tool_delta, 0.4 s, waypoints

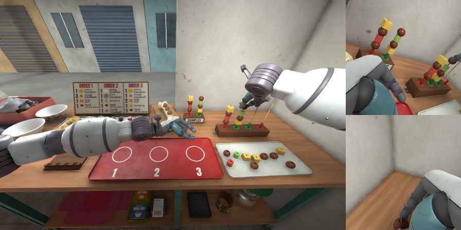R 392 302 539, -10 86 49, 98 1 19, 9, tips 22 36 153, 24 76 154, 9 56 78. L 96 401 430, 87 44 -22, -23 -3 -97, 16, tips 21 -32 153, 23 -83 155, 8 -54 92. Base. Head 10 34. Camera 508, 0 56 83, 100 0 0

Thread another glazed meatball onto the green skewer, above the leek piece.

R491500515500500500491t500509498i501492498m500500500 L500500500500500500501t500500500i500501500m500500500 B500500500
